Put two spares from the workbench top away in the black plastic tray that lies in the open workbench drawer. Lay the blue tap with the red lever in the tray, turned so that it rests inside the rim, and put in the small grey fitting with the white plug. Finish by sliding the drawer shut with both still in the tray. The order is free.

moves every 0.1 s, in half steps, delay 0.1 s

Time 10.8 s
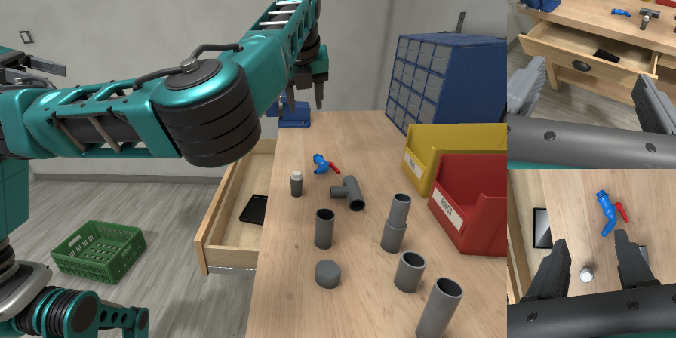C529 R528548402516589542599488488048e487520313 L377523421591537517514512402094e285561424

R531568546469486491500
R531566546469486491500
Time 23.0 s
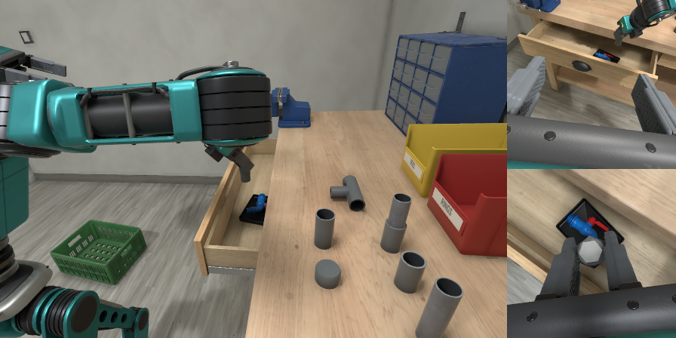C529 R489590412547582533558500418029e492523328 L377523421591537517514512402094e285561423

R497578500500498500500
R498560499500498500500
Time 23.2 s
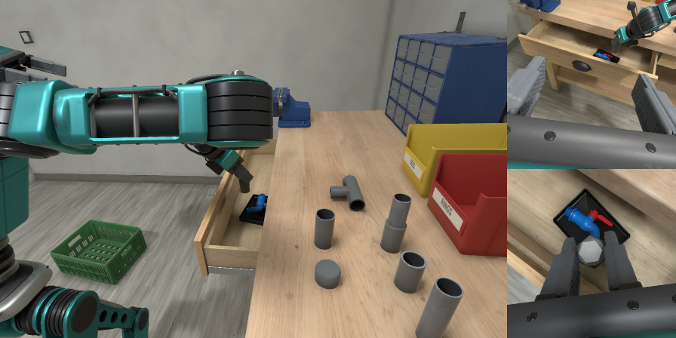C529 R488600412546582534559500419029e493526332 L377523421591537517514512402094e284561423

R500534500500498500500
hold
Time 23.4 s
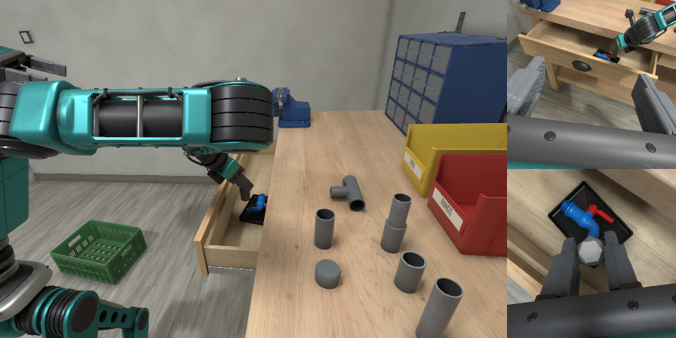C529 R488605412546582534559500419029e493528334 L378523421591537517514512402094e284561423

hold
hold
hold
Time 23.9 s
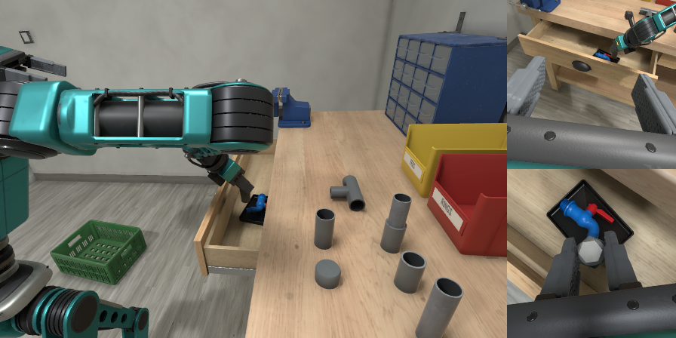C529 R489606413546582534559500420029e493529335 L377523421591537517514512402094e284561423

R548564493
R536560495
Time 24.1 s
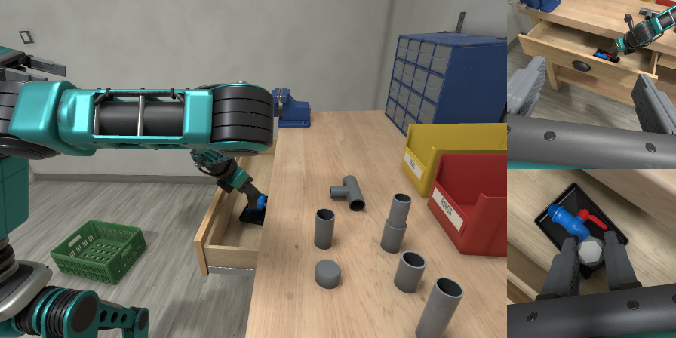C529 R494613412546582534559500419029e493529335 L378523421591537517514512402094e284561423

R520548497
R506534499
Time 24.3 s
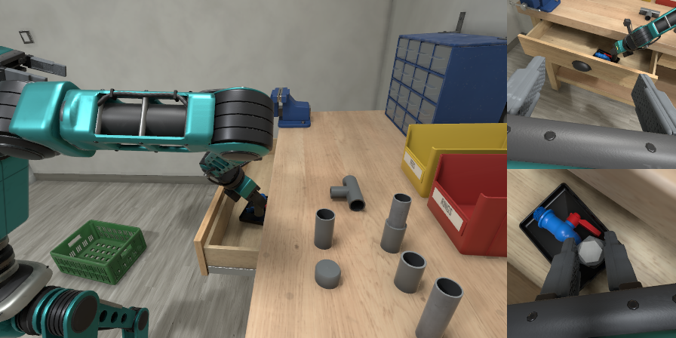C529 R498620411546582534559500419029e493531336 L377523421591537517514512402094e284561423

R500518500
hold
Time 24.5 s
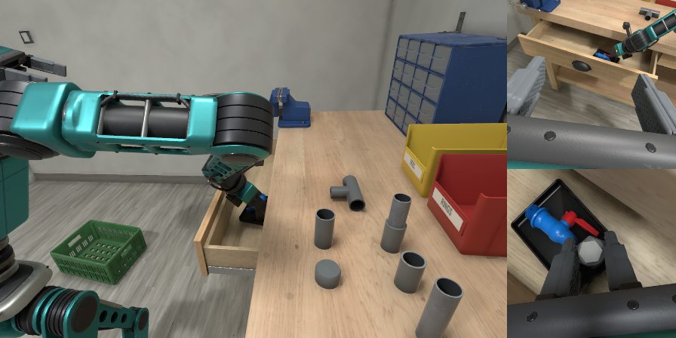C529 R498623411546582534559500420029e493533338 L378523421591537517514512402094e284561423

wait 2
R500500500500500500515
R500500500500500500514
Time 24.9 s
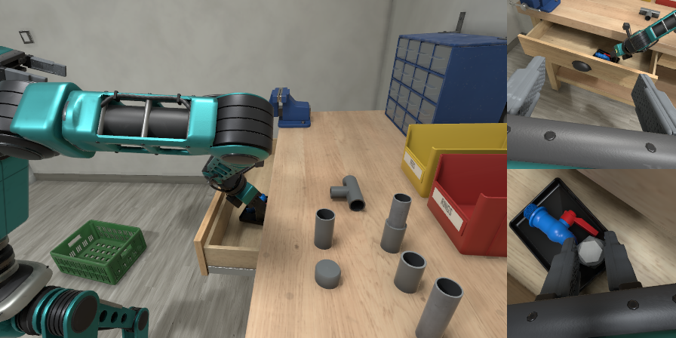C529 R498623411546582534559500420029e493533338 L378523421591537517514512402094e284561423

hold
hold
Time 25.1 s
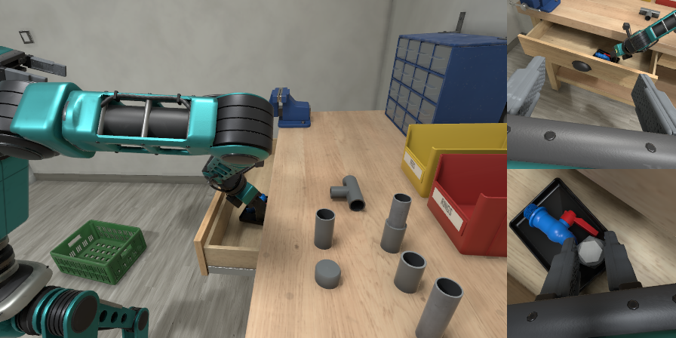C529 R498623411546582534559500420032e493533338 L378523421591537517514512402094e284561423

hold
hold
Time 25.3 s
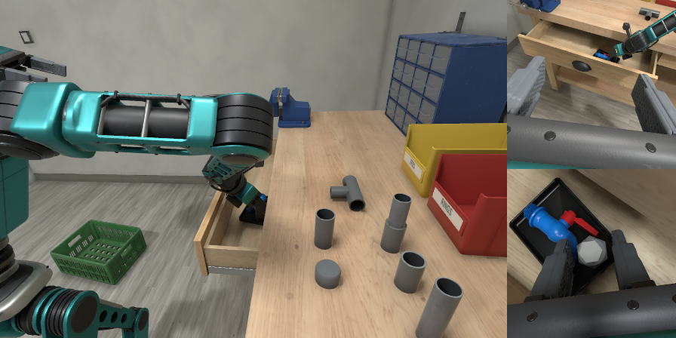C529 R498623411546582534559500420043e493533338 L377523421591537517514512402094e284561423

R496486502
R489460502
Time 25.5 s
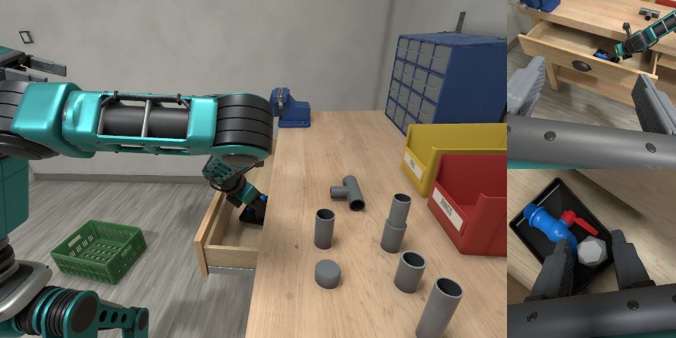C529 R498623411546582534559500420043e493533338 L377523421591537517514512402094e284561423

R478440503
R468434506
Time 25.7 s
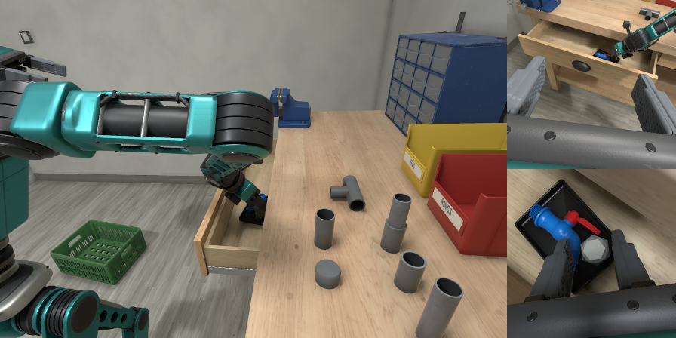C529 R497619411546582534559500420043e493532336 L378523421591537517514512402094e284561423

R465436506
R466444505
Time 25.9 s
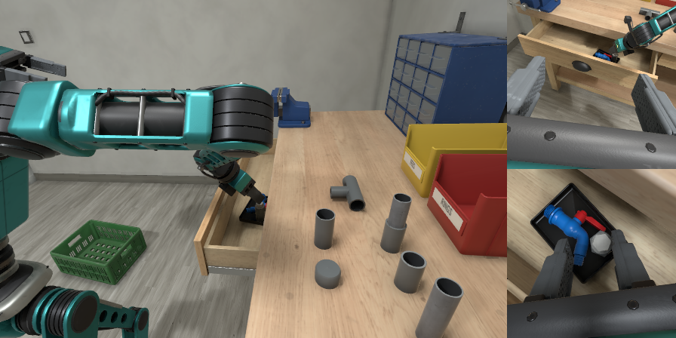C529 R492610412546582534559500420043e493529334 L378523421591537517514512402094e284561423

R475460504
hold
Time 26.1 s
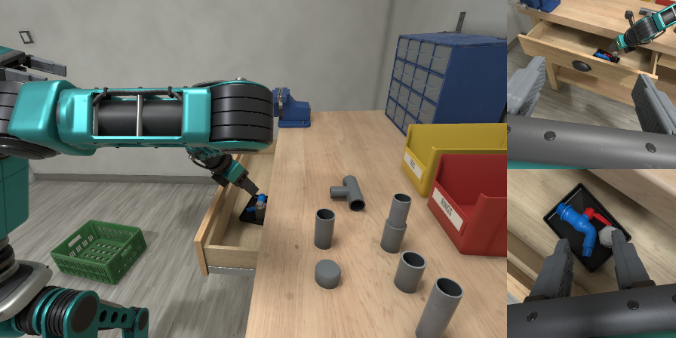C529 R490605412546582534559500420043e493528334 L377523421591537517514512402094e284561423

R499498502
hold
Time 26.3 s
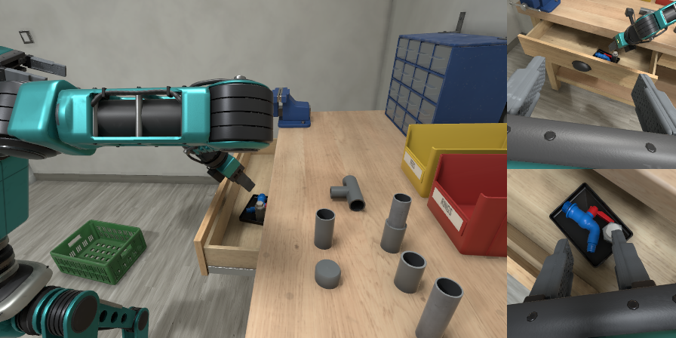C529 R488603413546582534559500420043e493528334 L377523421591537517514512402094e284561423

hold
R492476501502514494500
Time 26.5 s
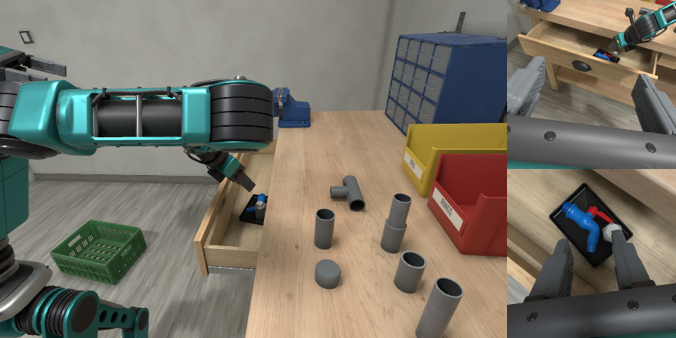C529 R488603413546582534559500420043e493528334 L377523421591537517514512402094e284561423

R479456504502526487500
R456464512504532485500
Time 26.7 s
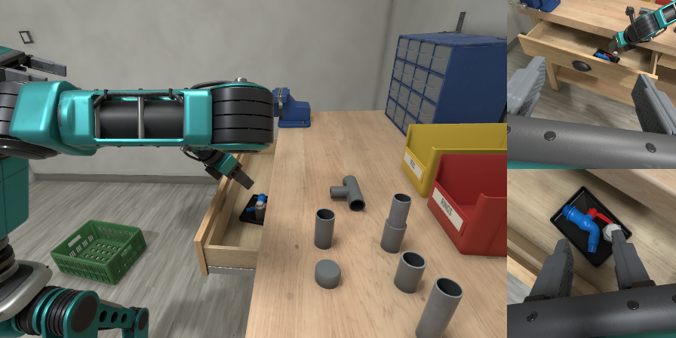C529 R487600413551580531554499416043e493529335 L378523421591537517514512402094e284561423

R436486519505534484500e491568601
R422504521503534482500e477578623
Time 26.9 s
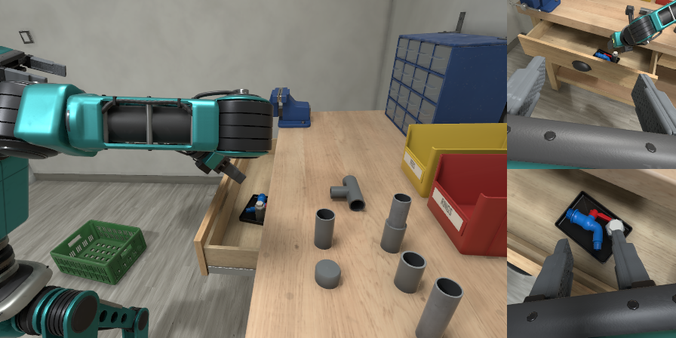C529 R481596414559577526543498410043e493534341 L377523421591537517514512402094e284561423

R419512521502532484500e462572627
R427528517502528487500e456546617
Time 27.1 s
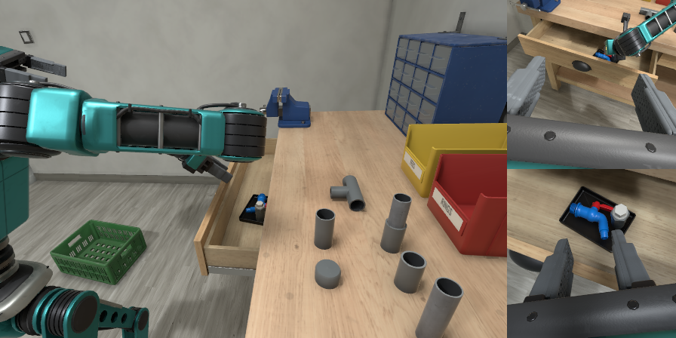C529 R472597417566573519531496405043e491542354 L378523421591537517514512402094e285561423

R437536517503524490500e455504616
R444544515503524490500e446482617
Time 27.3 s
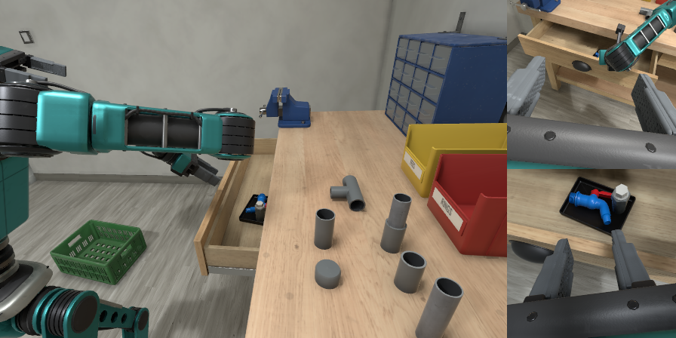C529 R465601419571569513521496402043e486548368 L378523421591537517514512402094e285561423

R442554514502526487500e432492614
R443570512502528487500e420514600
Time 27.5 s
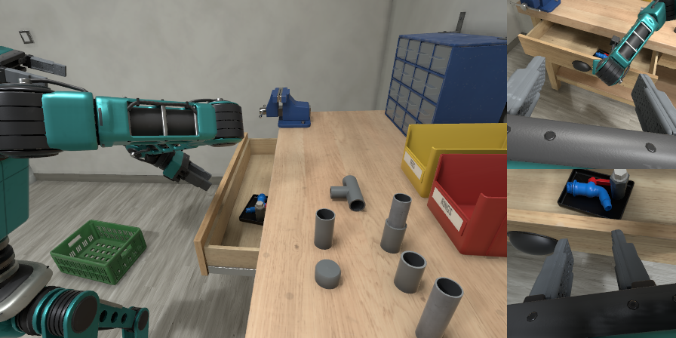C529 R458606420575566507512497401043e480546381 L377523421591537517514512402094e285561423

R463584509504530488500e423530572
R490584503504528488500e440542540
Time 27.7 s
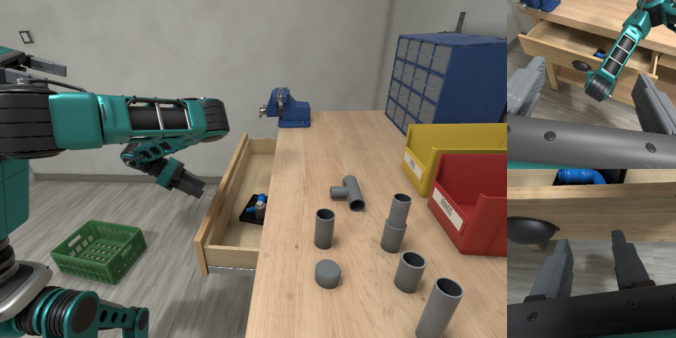C529 R453614422579561499501498400043e471547392 L377523421591537517514512402094e285561424

R521570496503522490500
R539550492502516494500
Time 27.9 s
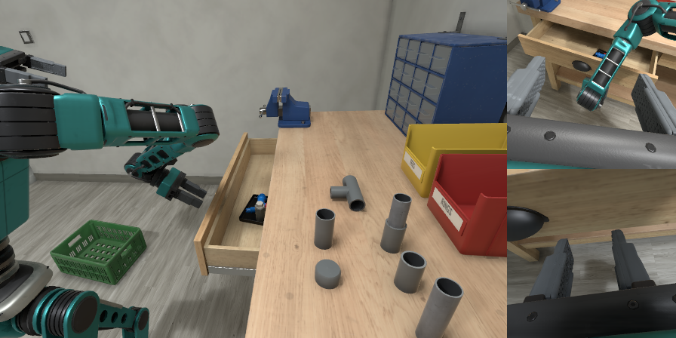C529 R453623422582557491490499401043e464552397 L377523421591537517514512402094e285561424

R546524492
R546506492
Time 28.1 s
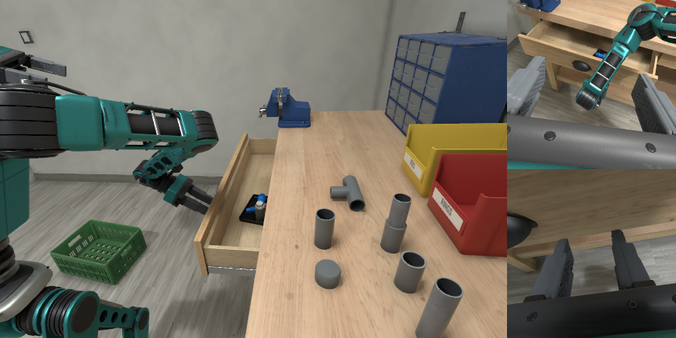C529 R458628421582555487485500401043e463555396 L377523421591537517514512402094e285561424

R546500492
R552500491
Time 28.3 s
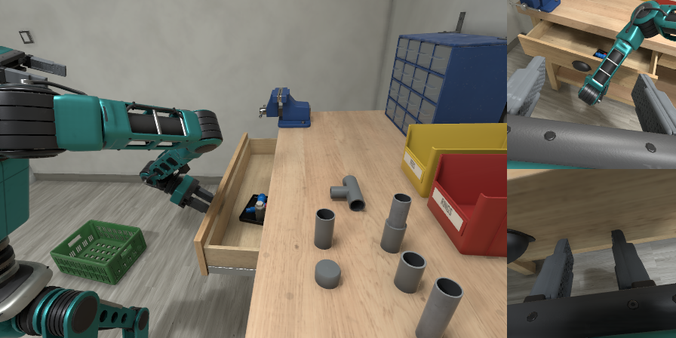C529 R463628420582556487485500401043e466554394 L377523421591537517514512402094e285561424

R567500491
R592500487
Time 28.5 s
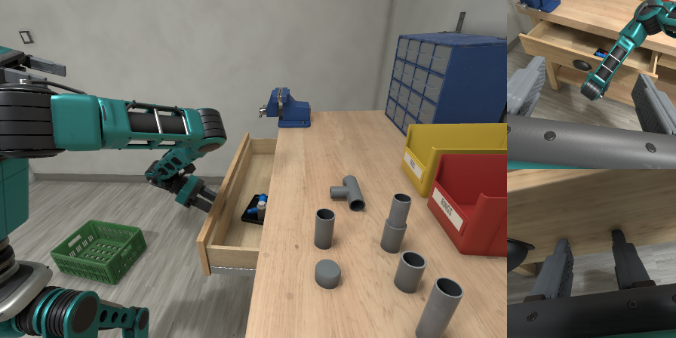C529 R467628419582557488485500401043e469553392 L377523421591537517514512402094e285561424

R602500484
R599500485
